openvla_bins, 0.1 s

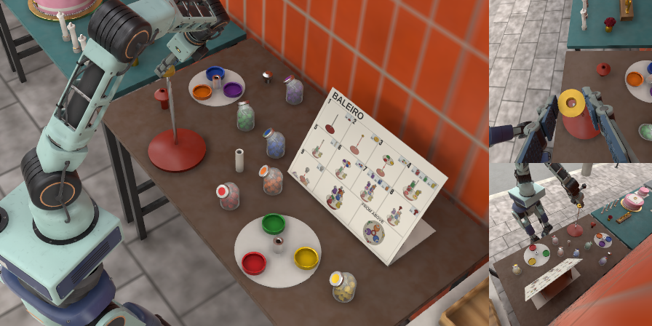R -209 -265 1716, -48 29 83, 58 -61 54, 42. Base. Camera 1463, 0 -66 -75

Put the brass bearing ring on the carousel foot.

128 131 131 128 128 128 60 128 128 128
